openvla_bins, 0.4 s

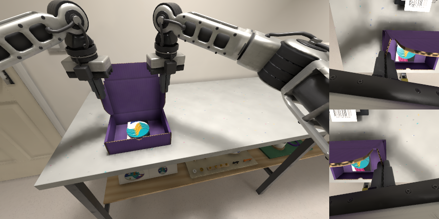R -2 -76 456, -5 74 67, 92 -23 32, 2. L -214 -50 419, -1 73 68, 100 0 0, 2. Base. Head -11 36. Camera 388, 0 -81 -58

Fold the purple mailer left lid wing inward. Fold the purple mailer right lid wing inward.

125 146 119 162 154 161 0 138 144 121 164 93 106 0 128 128 128 128 128
